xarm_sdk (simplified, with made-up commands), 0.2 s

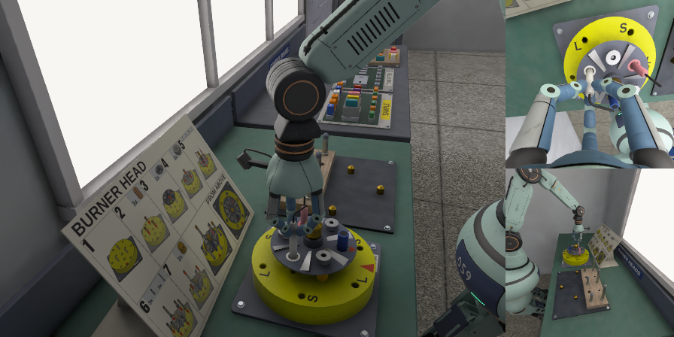R 445 11 1013, 0 -1 -100, -88 -47 0, 7, tips 0 -12 145, 10 6 145, -10 5 145. Base. Camera 542 529 1448, -5 -86 -51, -99 9 -5
arm.set_servo_cartesian([444.8, 10.7, 1012.5, 179.9, -0.4, -62.1])
arm.set_gripper_position(44)
arm.move_thumb(0.0, -12.2, 145.3)
arm.move_index(10.4, 5.6, 145.2)
arm.move_middle(-9.7, 5.5, 145.4)
base.move(0.0, 0.0, 0.0)

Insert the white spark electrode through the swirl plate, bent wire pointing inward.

arm.set_servo_cartesian([444.8, 10.7, 996.5, 179.9, -0.4, -62.1])
arm.set_gripper_position(54)
arm.move_thumb(0.0, 6.1, 134.4)
arm.move_index(-13.5, -5.6, 128.2)
arm.move_middle(13.1, -9.7, 127.9)
